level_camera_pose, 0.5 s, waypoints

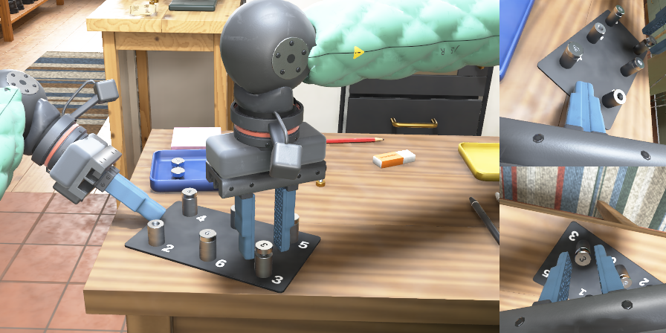R 20 363 575, 0 100 0, -92 0 -39, 29. L -112 388 679, 80 58 -15, 2 -28 -96, 0. Camera 1227, 1 43 90, 100 -1 0
R505591394500600500408500461029 L472597420580558485502472404000

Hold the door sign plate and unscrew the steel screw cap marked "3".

R505591394500600500422501563029 L472598419579559485502473404000
